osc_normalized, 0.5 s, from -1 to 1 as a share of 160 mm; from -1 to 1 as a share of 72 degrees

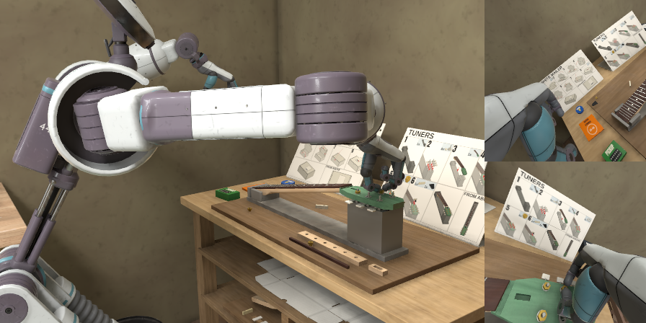R 766 -203 171, -1 2 -100, 99 -13 -1, 0, tips 25 42 134, 27 70 136, 9 56 78. L 562 517 352, 0 0 -100, -100 0 0, 42, tips 22 -16 147, 21 -101 148, 9 -55 93. Base. Camera -19 -1274 566, 33 92 -23, 94 -35 -4

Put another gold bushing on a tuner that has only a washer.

[-0.023, 0.001, -0.001, -0.004, -0.006, -0.567, 1.00, -0.004, -0.033, 0.011, -0.006, 0.031, 0.013, 0.000, 0.000, 0.000, 0.000, 0.000, 0.000, 0.000, 0.000, 0.000, 0.30, 0.000, 0.000, 0.000, 0.000, 0.000, 0.000, 0.000, 0.000, 0.000, 0.000, 0.000, 0.000]
